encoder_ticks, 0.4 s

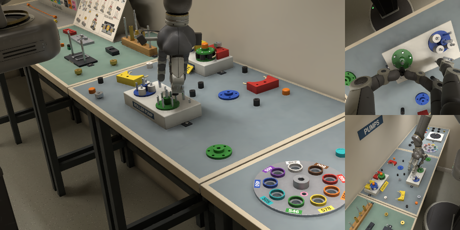R joints 9 39 -2 124 1 28 -88, 450 -62 88, -11 6 -99, 46 89 0, 9, tips 0 -18 158, 30 95 176, 0 14 161, -30 95 176. Torso joints 925. Base. Camera -175 -1113 602, 45 78 -44, 84 -54 -10
2149,2491,2026,3458,2063,2367,1049,9,0,-18,158,30,95,176,0,14,161,-30,95,176,925,0,0,2048

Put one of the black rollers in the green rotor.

2153,2516,2031,3452,2070,2342,1054,0,0,-10,154,30,95,176,0,2,155,-30,94,176,925,0,0,2048
